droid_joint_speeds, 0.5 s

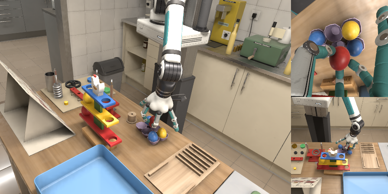R joints -55 56 88 -9 46 44, 394 437 101, 0 -19 -98, 95 30 -6, 35, tips 0 -26 146, 96 -31 142, 15 21 145, -15 21 146, -97 -32 142. Torso joints 880. Base. Camera 876 994 657, -52 -68 -52, -83 56 9

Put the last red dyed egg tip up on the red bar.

[-0.10, 0.06, -0.26, -0.48, 0.20, -0.78, 0.87, 0.000, 0.000, 0.000, 0.000, 0.000, 0.000, 0.000, 0.000, 0.000, 0.000, 0.000, 0.000, 0.001, 0.002, 0.001, 0.000, 0.000, 0.000, 0.000]
